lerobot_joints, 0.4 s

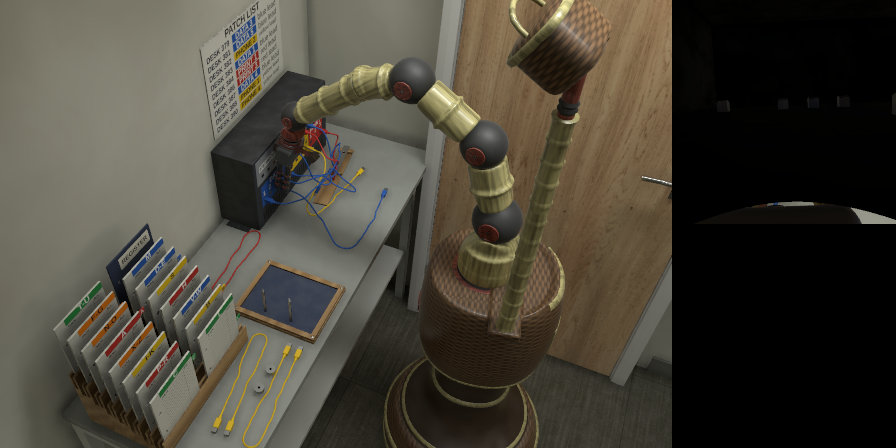R joints 18 18 32 79 1 39 -7, 667 -209 916, 18 -5 -98, -21 -98 1, 13. Torso joints 167. Camera 165 1292 2308, 16 -69 -71, -98 -22 0
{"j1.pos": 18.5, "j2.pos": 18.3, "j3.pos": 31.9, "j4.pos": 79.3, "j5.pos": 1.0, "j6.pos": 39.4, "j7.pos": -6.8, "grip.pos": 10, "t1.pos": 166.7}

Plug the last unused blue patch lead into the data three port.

{"j1.pos": 18.4, "j2.pos": 18.5, "j3.pos": 32.0, "j4.pos": 79.1, "j5.pos": 1.2, "j6.pos": 38.4, "j7.pos": -7.1, "grip.pos": 0, "t1.pos": 166.6}
